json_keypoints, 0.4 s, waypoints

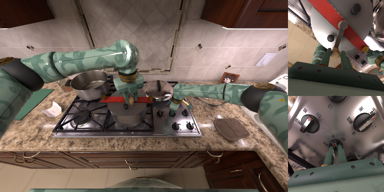R 512 -202 35, 0 0 -100, -86 51 0, 13. L 423 62 262, -1 0 -100, 47 -88 -1, 31. Base. Head 0 45. Camera 111 1 597, 71 0 -71, 0 -100 0
{"right": {"points": [512.7, -202.1, 155.2, 526.6, -209.9, 35.2, 498.4, -193.1, 35.3]}, "left": {"points": [424.2, 61.1, 382.0, 435.4, 39.0, 261.8, 411.3, 84.1, 262.1]}, "base": [0.0, 0.0, 0.000], "head": [0.001, 0.785]}

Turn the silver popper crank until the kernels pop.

{"right": {"points": [514.9, -203.6, 155.2, 523.2, -208.4, 35.2, 506.1, -198.1, 35.2]}, "left": {"points": [473.2, 21.9, 382.0, 498.3, 16.0, 262.0, 448.5, 27.3, 261.9]}, "base": [0.0, -0.2, 0.000], "head": [0.005, 0.785]}
